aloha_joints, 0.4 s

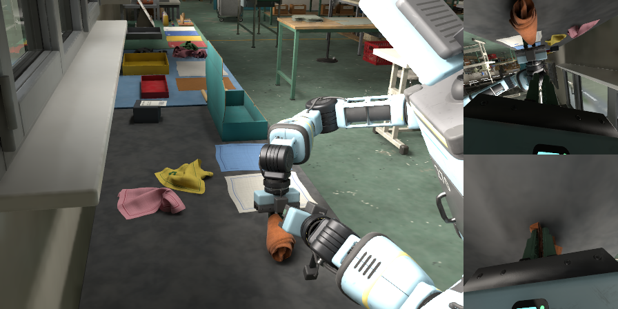R joints 105 25 -90 93 85 -76 139, 503 -53 25, -5 20 -98, -95 -30 -1, 10. L joints 91 63 -76 122 120 -17 108, 480 101 183, 32 -91 -25, 89 21 40, 8. Torso joints 396. Base. Camera 553 1015 710, 6 -92 -40, -100 -7 2
[1.590, 1.104, -1.332, 2.135, 2.097, -0.301, 1.888, 0.08, 1.832, 0.441, -1.566, 1.622, 1.490, -1.326, 2.434, 0.09, 0.396, 0.000, 0.000, 0.000]

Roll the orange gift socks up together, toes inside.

[1.590, 1.103, -1.332, 2.135, 2.096, -0.301, 1.889, 0.08, 1.818, 0.465, -1.572, 1.675, 1.471, -1.319, 2.463, 0.05, 0.396, 0.000, 0.000, 0.000]
